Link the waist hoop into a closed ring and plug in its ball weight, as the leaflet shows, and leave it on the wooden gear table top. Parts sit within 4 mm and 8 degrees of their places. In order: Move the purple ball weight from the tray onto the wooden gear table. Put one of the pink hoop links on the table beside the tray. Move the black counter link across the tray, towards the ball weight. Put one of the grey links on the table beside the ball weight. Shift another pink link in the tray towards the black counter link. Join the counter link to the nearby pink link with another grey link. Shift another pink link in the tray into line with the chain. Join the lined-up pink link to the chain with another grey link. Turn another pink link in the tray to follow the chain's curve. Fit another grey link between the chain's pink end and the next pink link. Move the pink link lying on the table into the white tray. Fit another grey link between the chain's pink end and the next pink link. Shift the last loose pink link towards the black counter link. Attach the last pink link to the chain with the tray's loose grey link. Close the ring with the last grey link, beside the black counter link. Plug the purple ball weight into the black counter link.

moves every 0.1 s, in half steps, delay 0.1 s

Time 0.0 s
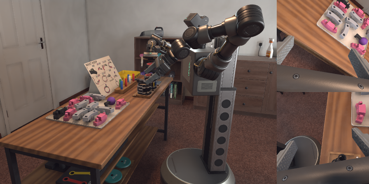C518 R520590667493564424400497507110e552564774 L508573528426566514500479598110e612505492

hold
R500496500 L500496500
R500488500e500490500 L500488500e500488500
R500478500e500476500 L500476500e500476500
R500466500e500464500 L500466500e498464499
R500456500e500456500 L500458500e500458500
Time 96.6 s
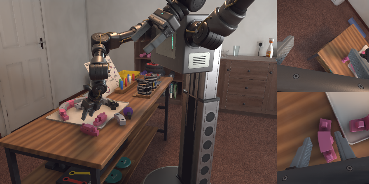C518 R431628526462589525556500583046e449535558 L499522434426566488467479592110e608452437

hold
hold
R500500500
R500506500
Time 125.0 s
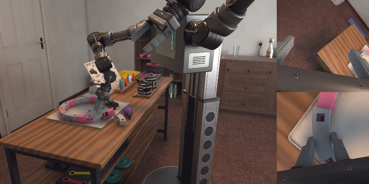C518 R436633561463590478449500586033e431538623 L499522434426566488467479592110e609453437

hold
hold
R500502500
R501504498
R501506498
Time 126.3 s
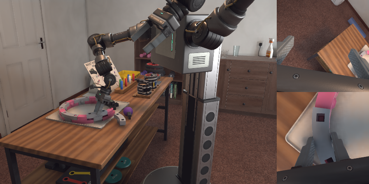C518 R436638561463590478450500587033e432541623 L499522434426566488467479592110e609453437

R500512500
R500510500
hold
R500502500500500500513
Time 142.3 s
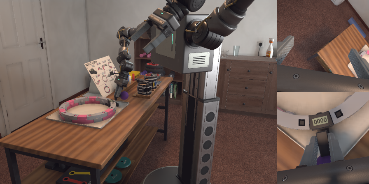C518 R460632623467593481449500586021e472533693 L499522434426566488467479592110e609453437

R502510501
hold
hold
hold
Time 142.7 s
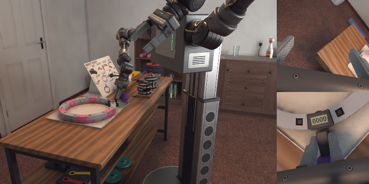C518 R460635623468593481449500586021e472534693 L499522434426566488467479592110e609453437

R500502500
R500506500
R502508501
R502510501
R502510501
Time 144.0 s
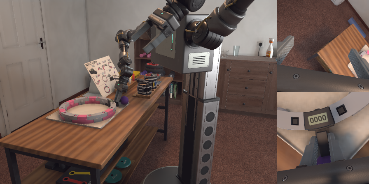C518 R460641623468593481449500586021e470538691 L499522434426566488467479592110e609453437

R500504500500500500516
hold
hold
hold
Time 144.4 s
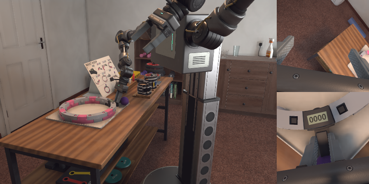C518 R460642623468593481449500586022e470539690 L499522434426566488467479592110e609453437

hold
hold
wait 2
R500486500
R497470501500500500532
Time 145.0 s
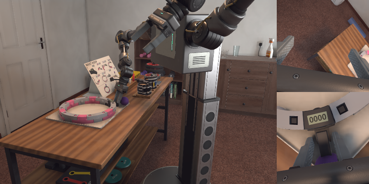C518 R460642623468593481449500586037e470539690 L499522434426566488467479592110e609453437

R488442498
R477422492
R470406481
R469404473
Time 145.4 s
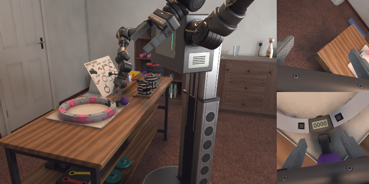C518 R457630622468593480449500586069e472533693 L499522434426566488467479592110e609453437

R478416483
R489448496
hold
hold
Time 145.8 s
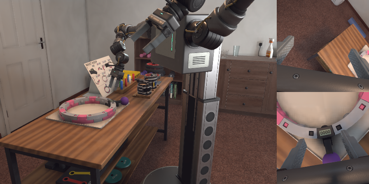C518 R454616619468593481449500586069e469527692 L499522434426566488467479592110e609453437

R500500500
hold
R499500497
L500498500
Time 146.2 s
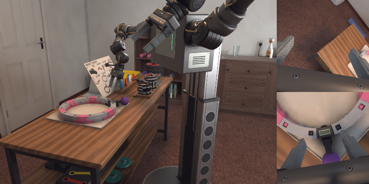C518 R454616619468593481449500586069e469527692 L499522434426566488467479592110e609453437

R500502500e497492498 L500490500e500492500
Re497486498 L500480500e500482500
Re499480497 L500470500e501470498
Re499480497 L500466500e501464498
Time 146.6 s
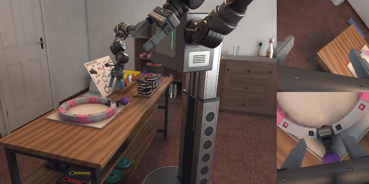C518 R454617619468593481449500586069e468525691 L499520434426566488467479592110e609451437

Re499478497 L500462500e499460497
Re499480497 L500464500e499462497
Re499482497 L500466500e500466500
R500498500e499486497 L500474500e500474500
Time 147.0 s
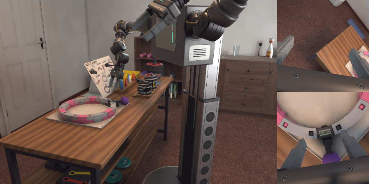C518 R454617619468593481449500586069e468521691 L499513434426566488467479592110e609444436

Re501490498 L500484500e502484501
hold
hold
hold
R499478497 L500498500
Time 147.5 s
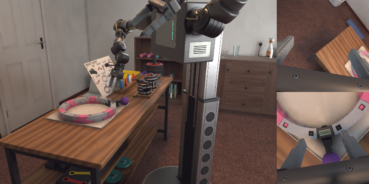C518 R454616619468593481449500586069e468519690 L499510434426566488467479592110e609441436

R500458496
R497450496
R498460499
R500478500
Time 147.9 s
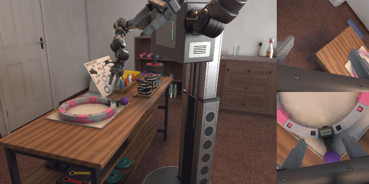C518 R454610618468593480449500586069e468517691 L499510434426566488467479592110e609441437

R502490501
hold
hold
hold
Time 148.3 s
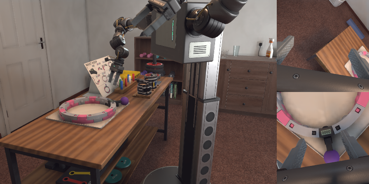C518 R454607619468593481449500586069e468516691 L499510434426566488467479592110e609441437

hold
hold
hold
hold
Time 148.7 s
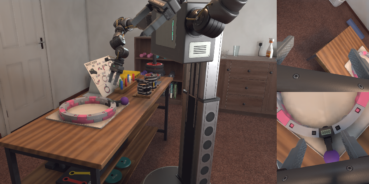C518 R454607619468593481449500586069e468516691 L499510434426566488467479592110e609441437

hold
hold
hold
hold
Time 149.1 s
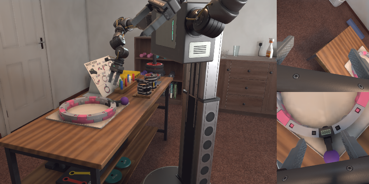C518 R454607619468593481449500586069e468516691 L499510434426566488467479592110e609441437

done
